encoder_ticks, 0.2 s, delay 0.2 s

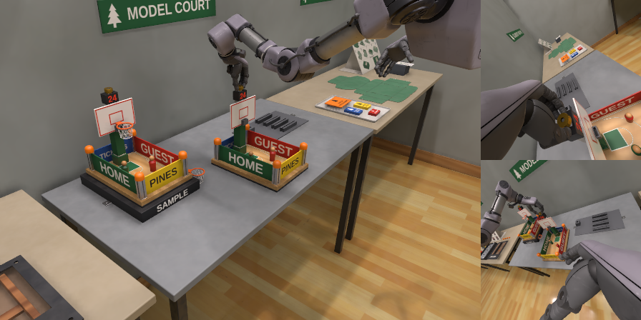R joints 1 50 128 97 -82 44, 349 -212 410, -57 67 -48, 82 38 -43, 96, tips 15 -12 123, 26 105 124, 5 106 125, -16 106 122, -40 102 103. L joints 48 8 59 38 -89 -59, 662 249 315, 0 0 -100, -50 87 0, 23, tips 15 -28 124, 22 -67 125, 5 -65 125, -12 -43 55, -28 -40 51. Torso joints 662. Base. Camera -505 947 753, 75 -45 -49, -51 -86 1
2054,2619,3505,3149,1113,2548,96,15,-12,123,26,105,124,5,106,125,-16,106,122,-40,102,103,2594,2136,2722,2485,1031,1372,23,15,-28,124,22,-67,125,5,-65,125,-12,-43,55,-28,-40,51,662,0,0,2048

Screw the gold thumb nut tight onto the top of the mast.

2055,2619,3504,3149,1113,2548,96,15,-12,123,26,105,124,5,106,125,-16,106,122,-40,102,103,2466,2077,2922,2233,1147,1800,33,15,-23,124,22,-72,125,5,-71,125,-12,-42,60,-28,-39,55,662,0,0,2048
